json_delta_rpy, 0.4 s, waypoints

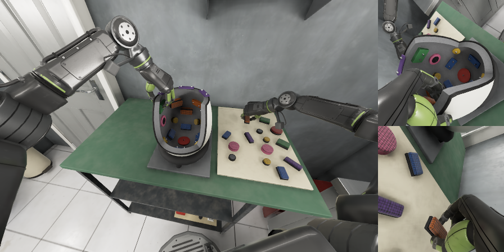R 549 -468 65, 40 -26 -88, 53 85 -1, 11, tips 15 29 124, 15 65 125, 6 45 62, -10 43 56, -22 42 51. L 533 -19 250, 29 12 -95, 38 89 23, 26, tips 14 -22 124, 24 -63 125, 6 -63 125, -10 -42 56, -22 -41 51. Base. Camera 106 -24 510, 71 -18 -68, -24 -97 0

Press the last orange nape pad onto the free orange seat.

{"right": {"position": {"x": -13.3, "y": 57.7, "z": 72.2}, "rotation": {"roll": -15.1, "pitch": 0.5, "yaw": 18.7}, "grip": 0.00, "thumb": {"thumb_x": 1.0, "thumb_y": 7.7, "thumb_z": -1.9}, "index": {"index_x": 1.6, "index_y": -8.0, "index_z": -2.6}, "middle": {"middle_x": 0.0, "middle_y": -0.7, "middle_z": 0.7}, "ring": {"ring_x": -0.2, "ring_y": 0.3, "ring_z": -0.2}, "little": {"little_x": 0.8, "little_y": -0.7, "little_z": 0.3}}, "left": {"position": {"x": -2.1, "y": -2.3, "z": -3.2}, "rotation": {"roll": -1.5, "pitch": -2.5, "yaw": -2.4}, "grip": 0.12, "thumb": {"thumb_x": 8.1, "thumb_y": -53.2, "thumb_z": -29.0}, "index": {"index_x": -5.1, "index_y": 28.5, "index_z": -13.4}, "middle": {"middle_x": -0.8, "middle_y": 26.6, "middle_z": -15.1}, "ring": {"ring_x": -0.2, "ring_y": -0.2, "ring_z": -0.4}, "little": {"little_x": 0.7, "little_y": 0.8, "little_z": 0.8}}}
